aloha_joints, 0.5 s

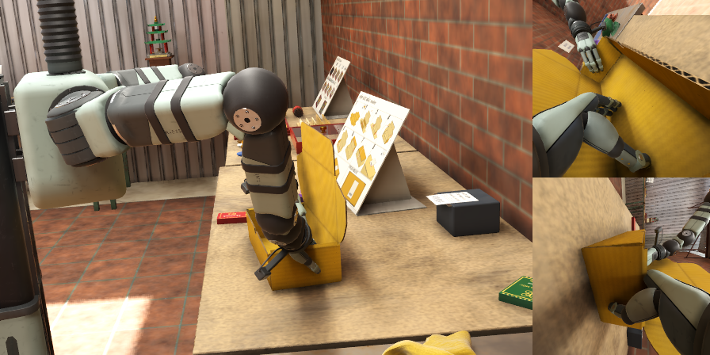R joints 107 41 17 116 -28 11 -139, 464 -139 41, 58 8 -81, 5 99 13, 9, tips 14 31 103, 19 53 105, 3 53 104, -10 52 102. L joints 94 30 50 86 16 -25 -115, 490 84 13, 3 -4 -100, 3 100 -4, 81, tips 13 11 102, 18 -89 104, 3 -91 105, -10 -90 102. Torso joints 742. Base. Camera 56 -1273 537, 26 93 -25, 95 -29 -7
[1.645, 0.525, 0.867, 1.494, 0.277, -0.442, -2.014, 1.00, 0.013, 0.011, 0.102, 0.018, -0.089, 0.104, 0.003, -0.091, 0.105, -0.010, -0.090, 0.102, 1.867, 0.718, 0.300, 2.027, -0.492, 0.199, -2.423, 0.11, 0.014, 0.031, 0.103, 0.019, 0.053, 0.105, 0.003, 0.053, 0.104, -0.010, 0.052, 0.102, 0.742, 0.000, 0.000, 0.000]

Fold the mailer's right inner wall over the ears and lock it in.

[1.605, 0.511, 0.856, 1.453, 0.267, -0.461, -2.032, 0.91, 0.009, 0.005, 0.103, 0.018, -0.089, 0.104, 0.005, -0.082, 0.107, -0.010, -0.090, 0.102, 1.864, 0.650, 0.322, 2.043, -0.419, 0.340, -2.362, 0.00, 0.012, 0.037, 0.101, 0.017, 0.046, 0.102, 0.004, 0.047, 0.102, -0.010, 0.049, 0.101, 0.742, 0.000, 0.000, -0.001]
